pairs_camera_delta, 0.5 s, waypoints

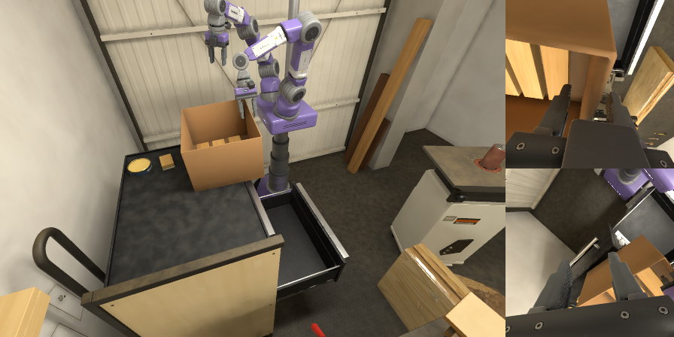R -164 -507 1091, -6 68 74, 94 28 -18, 50. L -18 -247 1058, 14 91 40, 97 -20 10, 50. Camera 1795, -3 -75 -66

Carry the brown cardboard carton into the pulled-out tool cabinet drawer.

R: position x=-6 y=+28 z=-4 rotation rx=+2.3 ry=-14.6 rz=-12.0 | L: position x=-13 y=-73 z=-36 rotation rx=+2.6 ry=-11.1 rz=-3.2
